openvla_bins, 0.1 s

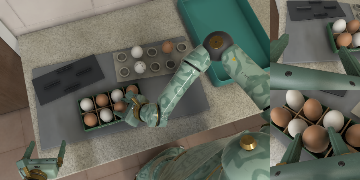R -58 66 960, -62 -8 78, 47 -84 29, 51. L -309 195 856, -1 -62 78, 100 -2 0, 100. Base. Camera 1044, 0 -33 -94

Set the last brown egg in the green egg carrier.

128 131 137 128 128 128 113 128 128 128 128 128 128 232 128 128 128
